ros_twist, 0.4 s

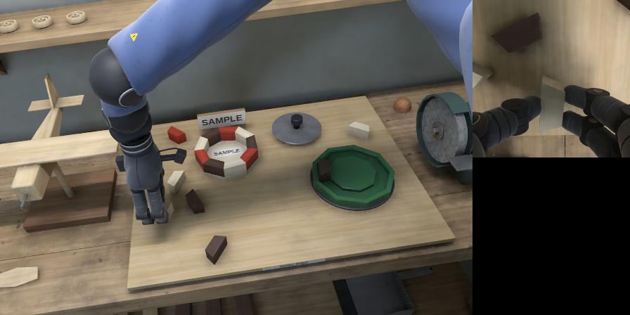R 650 209 82, 1 0 -100, -96 28 -1, 19, tips 0 -21 176, 15 21 178, -15 21 178. Base. Camera 60 168 737, 70 -17 -69, -31 -95 -8

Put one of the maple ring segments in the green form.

twist: {linear: {x: 0.005, y: -0.193, z: 0.082}, angular: {x: 0.00, y: 0.00, z: 0.04}}
gripper: {position: 0.004}
thumb: {thumb_x: 0.000, thumb_y: 0.000, thumb_z: 0.000}
index: {index_x: 0.000, index_y: 0.000, index_z: 0.000}
middle: {middle_x: 0.000, middle_y: 0.000, middle_z: 0.000}
cmd_vel: {linear: {x: 0.000, y: 0.000}, angular: {z: -0.002}}
